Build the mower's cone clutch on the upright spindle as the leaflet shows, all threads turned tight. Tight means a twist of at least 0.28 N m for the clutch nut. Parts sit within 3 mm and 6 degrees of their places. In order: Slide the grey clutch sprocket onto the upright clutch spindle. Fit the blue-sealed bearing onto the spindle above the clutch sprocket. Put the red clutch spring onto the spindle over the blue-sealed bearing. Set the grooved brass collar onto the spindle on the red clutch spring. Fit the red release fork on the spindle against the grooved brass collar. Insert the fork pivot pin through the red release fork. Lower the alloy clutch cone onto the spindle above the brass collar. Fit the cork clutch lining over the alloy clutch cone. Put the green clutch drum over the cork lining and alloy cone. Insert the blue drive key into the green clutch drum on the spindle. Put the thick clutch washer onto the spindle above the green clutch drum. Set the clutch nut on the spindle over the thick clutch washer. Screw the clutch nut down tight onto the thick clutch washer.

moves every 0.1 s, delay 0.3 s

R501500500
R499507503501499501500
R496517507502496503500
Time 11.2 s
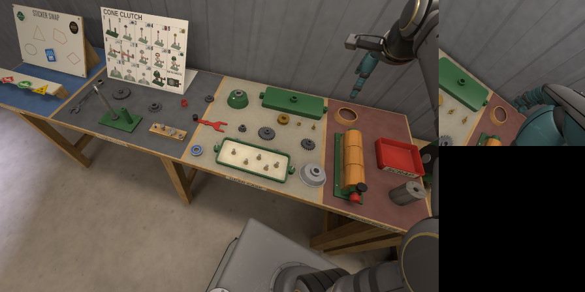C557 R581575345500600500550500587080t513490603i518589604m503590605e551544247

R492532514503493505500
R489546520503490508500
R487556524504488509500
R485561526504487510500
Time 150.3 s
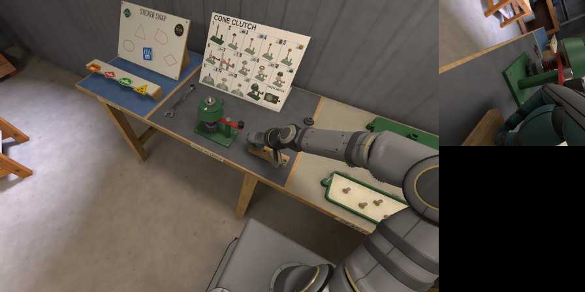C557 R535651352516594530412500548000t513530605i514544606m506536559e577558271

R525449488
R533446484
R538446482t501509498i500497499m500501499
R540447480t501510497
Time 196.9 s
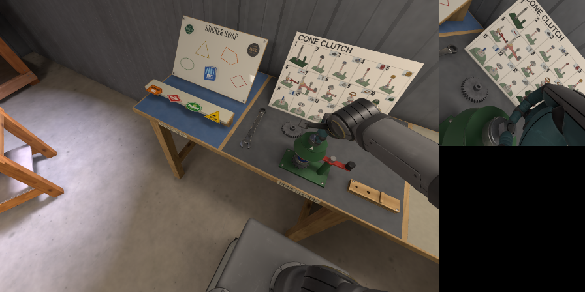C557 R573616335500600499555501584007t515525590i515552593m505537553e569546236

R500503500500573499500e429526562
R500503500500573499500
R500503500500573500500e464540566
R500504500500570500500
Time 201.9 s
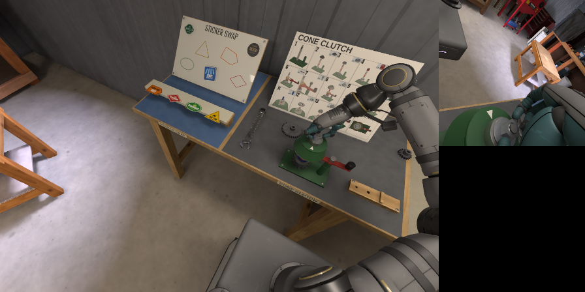C557 R572617335499600500400499490017t514519590i514561592m505537562e606592266

hold
Rt500502500i500497499
Rt501504500i501494499
Ri501495500
Rt500503500i500495500
Rt500502500i500495500
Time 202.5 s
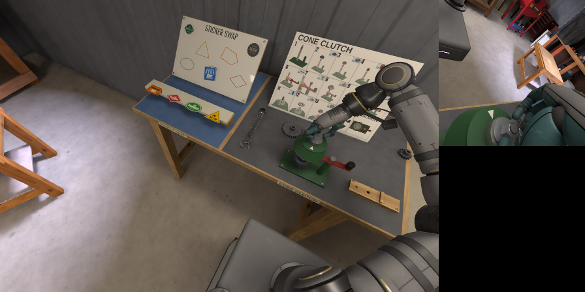C555 R574614336500600500400500490016t514519590i514559592m505537562e606589267

Rt500502500i501495500
Rt500502500i501495500
Rt500499500i500499500
Rt500502499i500497498m500500499
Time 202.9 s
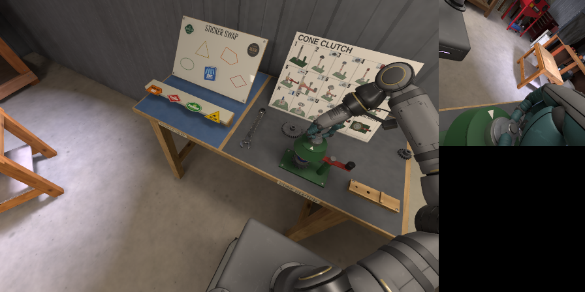C555 R574614336500600500400500490009t514523590i515553592m505537562e606589267

Rt500505497i501494496m500500497
R501500500500502500500t500507497i501493496
R501500500500516500500t501507497i502492496m500500497
R501499500500532500500m500500497
R501499500500550500500e513488453
R501499500500561500500m500500497
R501499500501568501500
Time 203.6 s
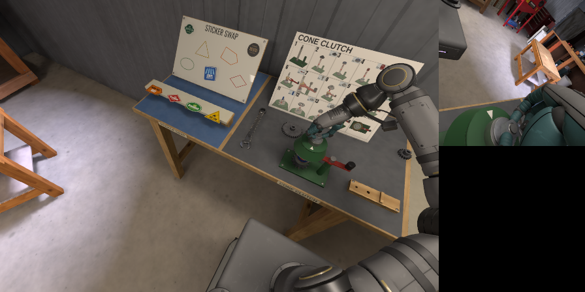C557 R572617335500600500400500497007t515524590i515552591m505537559e606592265

R501499500501571501500e488455439
R501499499501572501500m500500498
R500500499501573501500
R500500499501572501500e429420471
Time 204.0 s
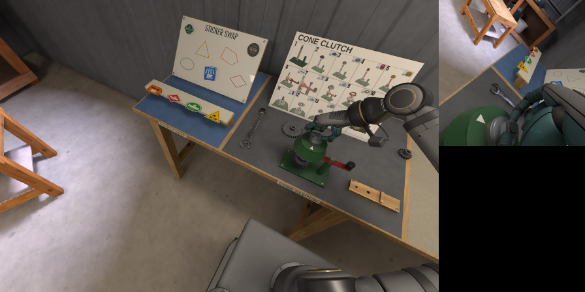C555 R574614336501600499421501561007t515525590i516552592m505537556e609583250

R500500499501572501500m500501498
R500501499501572501500
R500502499501572500500
R500503500500573500500
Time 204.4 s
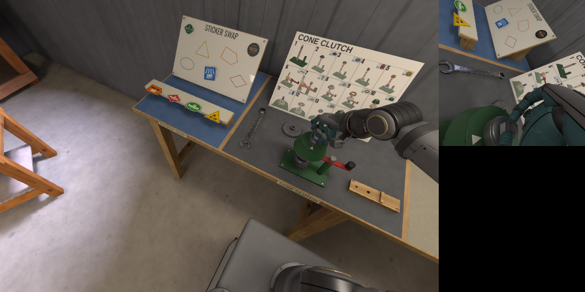C555 R574614336500600499490501600007t515525590i516552592m505537554e596561234

R500503500500573500500
R500503500500573499500
R501503499501573499500
R500502499500573499500e424520559
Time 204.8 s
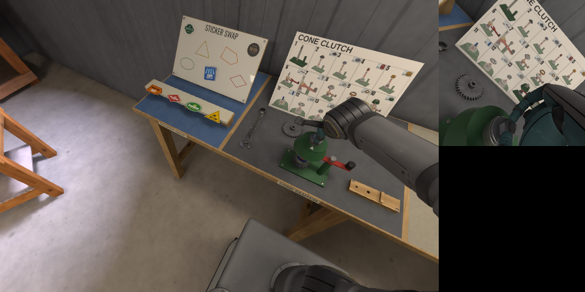C557 R573616335499600499564501577007t515525590i516553592m505538553e565545237

R500502499500573499500
R500503500500573499500e454538566
R500503500500571500500
R500503499500565500500
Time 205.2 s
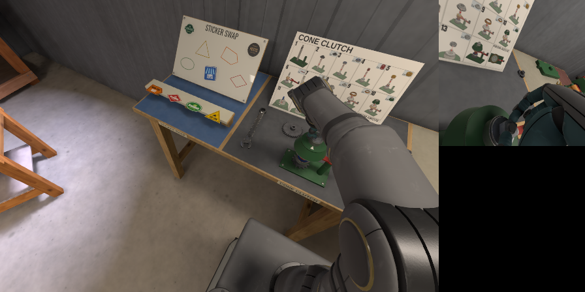C557 R573616335500600500600500506007t515525590i516552592m505538553e540546254

R500503499499556500500e502534548
R500503499499538500500
R501503499499521501500
hold
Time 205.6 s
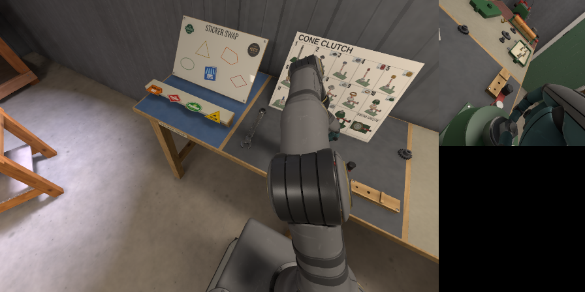C557 R573617335501600501576500435007t515525590i516552592m505538553e528558273

R501502499
hold
hold
Rt500503499i500495498
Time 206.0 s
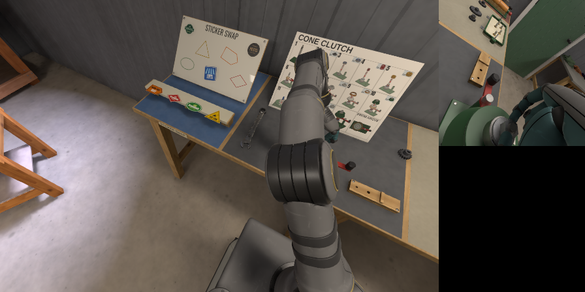C557 R573617335500600500557500418007t515525590i516552591m505538553e530563281

Rt500500499i500499500
Rt500499500i500501500
Rt500498500i500502500
R501501500500500500500t500497500i500503500
Rt500497500i500503500
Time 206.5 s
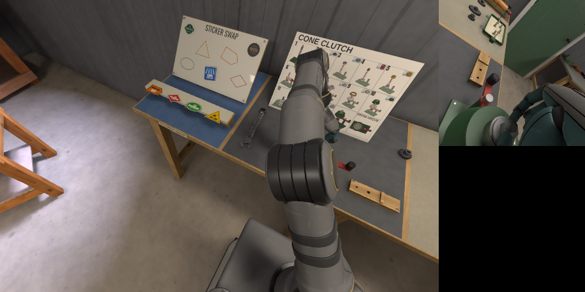C557 R573617335500600500557500418008t515524590i516552591m505538553e530564281

R501500500t499494500i499506500m500499503
Rt499496501m500500505
Rt499498501m500500505
Ri499502500m500500505
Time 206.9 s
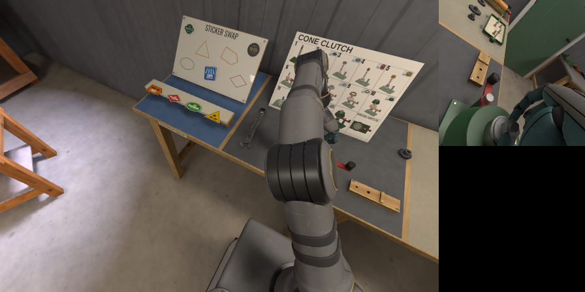C557 R573617335500600500557500418013t515521590i516555591m505538553e529564282

R501499500500492500500m500500504
R501499500500476500500m500499504
R501499500500459500500
R501499499500443500500e501466452
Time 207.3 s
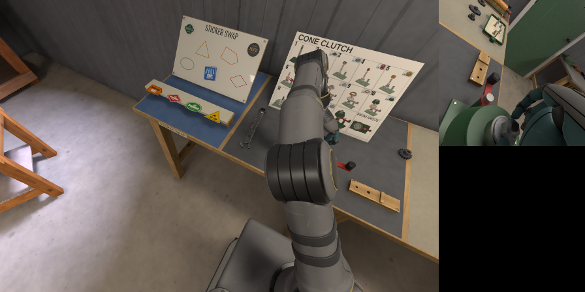C557 R573617335500600500557500418018t514518590i515560592m505537558e529564282

R501499499500434500500
R501500500500429500500
R500500501500428500500e550465436
R500501501500428500500
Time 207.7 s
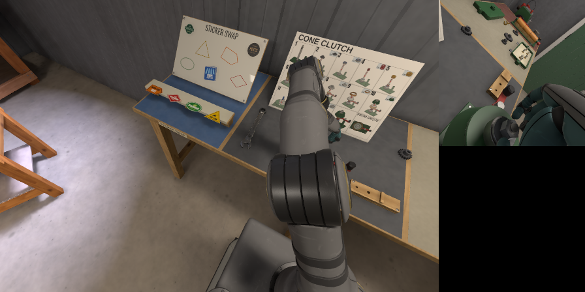C557 R573617335500600500587500452017t514518591i514560591m505536562e528558273

R499501501500427500500
R499501501500427500500e585496447
R499501501501427500500
R500499501501428500500
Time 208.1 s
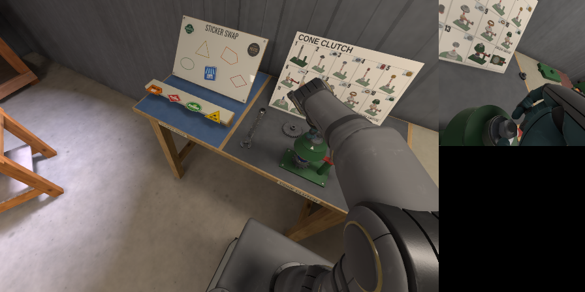C557 R573617335500600500596500530017t514518591i514560591m505536562e541546253

R500498501501428500500
R501499501501428500500
R501501501501428500500
R501502501500427500500
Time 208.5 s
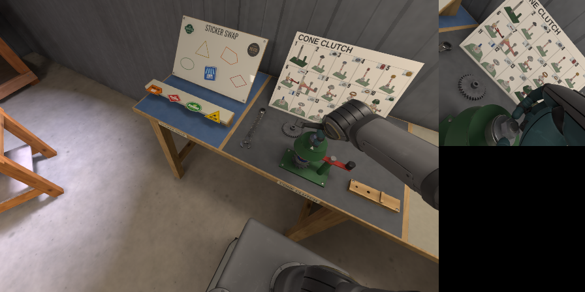C557 R572617335500600499543500590017t514518591i514560591m505536562e568546237

R501503501500427500500
R500503500500427500500
R500502500500427501500e525560556
R500501500500426501500
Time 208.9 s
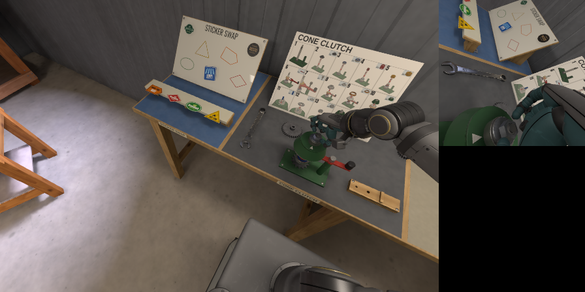C555 R574613336501600500467500594017t514518591i514560591m505536562e598563235

R500501500500430501500
R499501499500437500500
R499500499500452500500
R500499499500470500500e489505528
